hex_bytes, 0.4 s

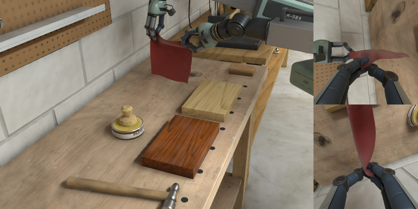R -33 384 1309, -22 98 1, -64 -14 -76, 0, tips 0 -3 144, 12 1 146, -12 0 146. L 91 385 1204, -63 41 66, 28 91 -30, 0, tips 0 3 145, 12 0 147, -12 -2 146. Camera 615, -2 47 88, 100 5 0

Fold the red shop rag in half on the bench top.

800800800800800800FF1800800800800800800800800800800800800800800800FFF800800800800800800800800800
